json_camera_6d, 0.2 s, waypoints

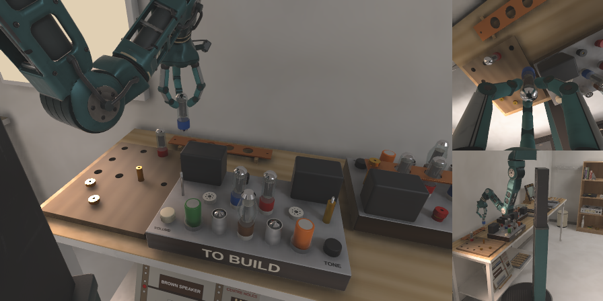R -113 -126 685, -2 85 53, 31 51 -80, 22, tips 0 -18 151, 19 11 151, -17 10 152. Base. Camera 497, 2 -85 -52
{"arm": {"position": [-0.113, -0.126, 0.685], "rotation": [0.949, -0.149, 0.277, 0.314, 0.508, -0.802], "gripper": 0.022, "thumb": [0.000, -0.018, 0.151], "index": [0.019, 0.011, 0.151], "middle": [-0.017, 0.010, 0.152]}, "base": [0.000, 0.000, 0.000]}

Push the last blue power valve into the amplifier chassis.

{"arm": {"position": [-0.066, -0.121, 0.657], "rotation": [0.955, -0.139, 0.264, 0.297, 0.503, -0.811], "gripper": 0.008, "thumb": [0.000, 0.001, 0.141], "index": [-0.006, -0.003, 0.136], "middle": [0.009, -0.005, 0.135]}, "base": [0.000, 0.000, 0.000]}
